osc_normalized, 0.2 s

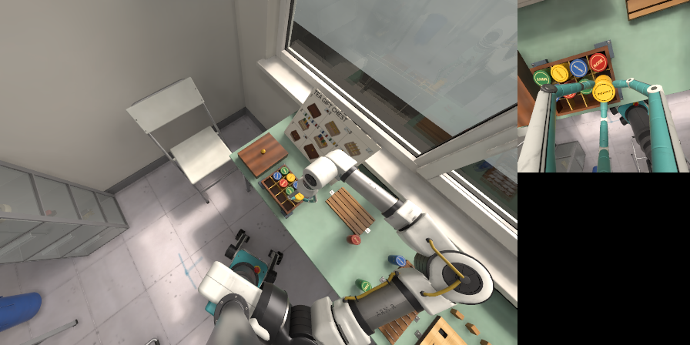R 514 -47 115, 0 0 -100, -93 -36 0, 38, tips 0 -25 199, 22 13 199, -21 13 199. Base. Camera 260 22 906, 31 18 -93, 49 -87 -1

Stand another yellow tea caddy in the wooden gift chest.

[-0.006, 0.003, -0.126, 0.000, 0.000, 0.000, 0.74, 0.000, 0.000, 0.000, 0.000, 0.000, 0.000, 0.000, 0.000, 0.000, 0.000, 0.000, 0.000]
